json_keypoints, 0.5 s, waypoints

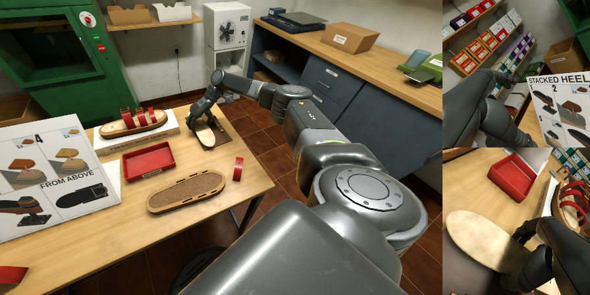R 560 -325 31, 1 4 -100, 17 99 4, 60, tips 15 9 124, 24 85 126, 6 84 125, -10 41 59, -21 40 53. L 497 326 343, 36 20 -91, -79 -45 -41, 96, tips 15 12 123, 24 -106 124, 7 -106 125, -10 -40 66, -22 -39 60. Base. Head -38 48. Camera 76 -48 553, 49 -41 -77, -61 -79 3
{"right": {"points": [559.2, -329.2, 150.5, 553.2, -364.4, 29.1, 566.7, -285.3, 32.0], "thumb": [15.3, 8.8, 124.5], "index": [24.0, 84.8, 125.6], "middle": [6.2, 83.6, 125.1], "ring": [-9.9, 40.5, 58.6], "little": [-21.5, 40.3, 53.2]}, "left": {"points": [453.6, 301.4, 452.3, 450.7, 299.9, 319.1, 542.5, 352.1, 367.0], "thumb": [15.0, 12.2, 123.0], "index": [23.8, -105.9, 124.1], "middle": [6.6, -106.4, 125.2], "ring": [-10.1, -40.0, 65.8], "little": [-21.7, -38.6, 59.8]}, "base": [0.0, 0.0, 0.000], "head": [-0.661, 0.846]}

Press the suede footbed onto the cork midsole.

{"right": {"points": [559.4, -328.5, 167.9, 554.5, -356.3, 46.8, 565.5, -291.8, 49.2], "thumb": [16.2, 23.9, 123.5], "index": [23.5, 76.8, 125.5], "middle": [6.0, 76.2, 124.0], "ring": [-9.9, 42.1, 56.4], "little": [-21.6, 41.7, 51.2]}, "left": {"points": [453.5, 301.4, 452.4, 450.8, 300.0, 319.3, 542.3, 352.0, 367.0], "thumb": [14.6, 12.7, 123.0], "middle": [6.6, -106.5, 125.2], "ring": [-10.1, -40.0, 65.7], "little": [-21.4, -38.6, 59.8]}, "base": [0.1, 0.1, 0.000]}
